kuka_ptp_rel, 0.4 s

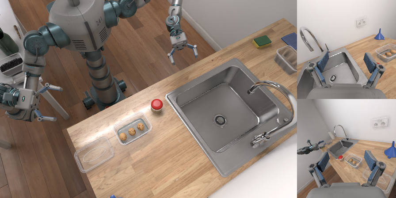R joints 32 35 24 132 -89 79 14, 422 -250 341, 63 78 -7, 72 -61 -34, 96. L joints 45 104 -48 143 -13 -24 -88, 456 300 262, 94 -34 -7, -35 -90 -27, 96. Torso joints 363. Base. Camera 852 -148 991, -39 25 -89, 52 85 1

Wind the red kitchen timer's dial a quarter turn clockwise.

R: PTP_REL {A1 -0.28, A2 -0.03, A3 0.52, A4 -0.13, A5 0.37, A6 0.12, A7 -0.30}
L: PTP_REL {A1 -0.60, A2 -0.17, A3 0.92, A4 0.31, A5 1.03, A6 -0.47, A7 -0.95}
SET_base({forward 0.0, left 4.5, turn_left 0.01})
